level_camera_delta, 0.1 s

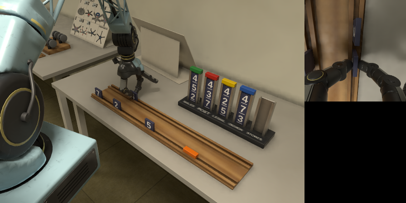R -88 625 996, 8 99 9, 69 -12 71, 7, tips 0 -17 176, 30 125 157, 0 14 178, -30 121 161. Camera 678, 0 56 83, 100 0 0

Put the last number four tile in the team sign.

R500500500500500500493t500504499i500500500m500494498r500504497
